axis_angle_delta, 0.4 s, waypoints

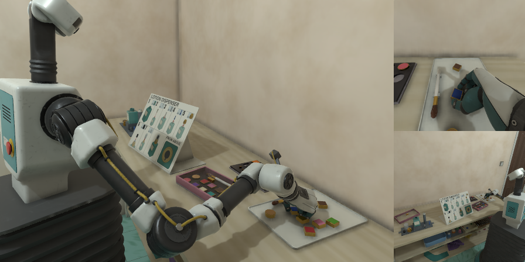R 569 -498 21, 34 37 -86, 72 -69 0, 16, tips 15 26 124, 15 70 125, 6 43 74, -10 41 66, -21 39 60. Base. Camera -221 -853 534, 67 68 -30, 72 -70 1

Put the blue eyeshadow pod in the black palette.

position: 0.0 0.0 0.0; gripper: 0.0; thumb: 0.0 1.0 -0.2; index: 0.1 -0.9 -0.2; middle: 0.0 0.0 -0.2; ring: 0.0 0.0 -0.2; little: 0.0 0.0 -0.2
base: 0.0 0.0 0.0
